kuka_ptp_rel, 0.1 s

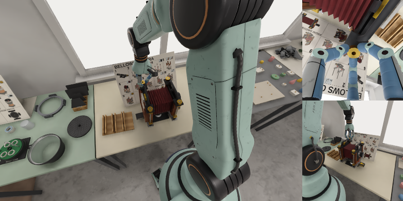R joints 0 20 104 0 52 -77, 471 2 264, -1 0 -100, 22 98 0, 20, tips 0 -16 147, 17 10 147, -15 10 146. Torso joints 310. Base. Camera 33 177 771, 50 -26 -83, -46 -89 0

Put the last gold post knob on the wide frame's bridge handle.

PTP_REL {A1 -0.01, A2 0.14, A3 0.13, A4 0.00, A5 -0.28, A6 0.01}
GRIP(4.5)
